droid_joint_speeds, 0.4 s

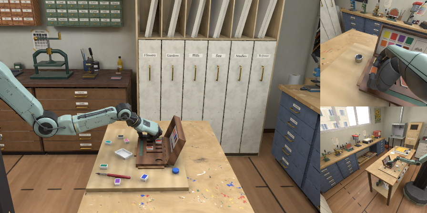R joints 74 27 73 9 -57 23, 348 -663 43, 42 -2 -91, -1 -100 1, 14, tips 22 33 129, 23 78 131, 8 54 76, -13 52 67. Torso joints 714. Base. Camera -943 -662 713, 94 -4 -35, -4 -100 1

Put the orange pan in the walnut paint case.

[0.00, 0.00, -0.01, 0.00, 0.01, 0.00, 0.87, 0.001, -0.013, 0.006, -0.002, 0.018, 0.006, 0.000, 0.000, 0.000, 0.000, 0.000, 0.000, 0.000, 0.000, 0.000, 0.000]
